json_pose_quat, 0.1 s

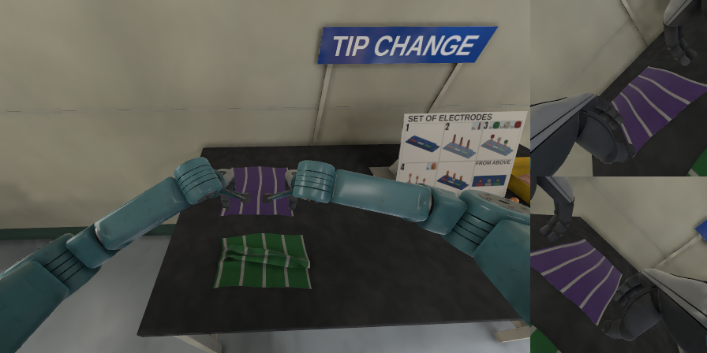R 522 -76 103, 7 0 -100, 100 -1 7, 39, tips 15 19 124, 22 74 125, 4 74 125. L 525 106 103, 7 0 -100, -100 2 -7, 40, tips 15 -19 124, 21 -74 126, 4 -74 125. Base. Head 0 43. Camera 155 0 536, 73 0 -68, 0 -100 0
{"right": {"position": [0.522, -0.076, 0.103], "rotation": [0.025, 0.712, 0.702, 0.025], "gripper": 0.039, "thumb": [0.015, 0.019, 0.124], "index": [0.022, 0.074, 0.125], "middle": [0.004, 0.074, 0.125]}, "left": {"position": [0.525, 0.106, 0.103], "rotation": [0.024, -0.701, 0.713, -0.025], "gripper": 0.040, "thumb": [0.015, -0.019, 0.124], "index": [0.021, -0.074, 0.126], "middle": [0.004, -0.074, 0.125]}, "base": [0.000, 0.000, 0.000], "head": [-0.001, 0.751]}

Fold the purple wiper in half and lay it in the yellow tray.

{"right": {"position": [0.524, -0.076, 0.102], "thumb": [0.015, 0.020, 0.124]}, "left": {"position": [0.527, 0.106, 0.102], "thumb": [0.015, -0.020, 0.125]}}
